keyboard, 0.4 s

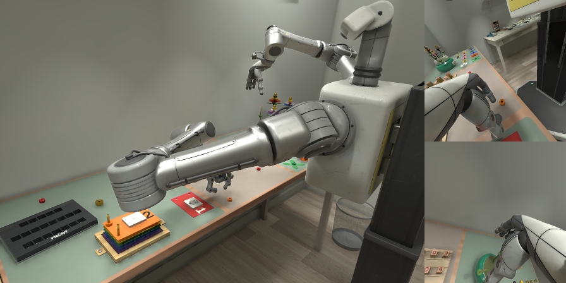R 210 252 1354, 0 100 0, -31 0 95, 104, tips 9 -10 133, 25 112 135, 7 113 135, -11 113 131. L 53 523 880, 15 97 -19, -78 -1 -62, 15, tips 16 -28 122, 18 -73 124, 7 -47 80, -11 -44 71. Base. Camera 569, 2 36 93, 100 -5 0

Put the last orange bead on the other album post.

L> d26 f12 w17 e6
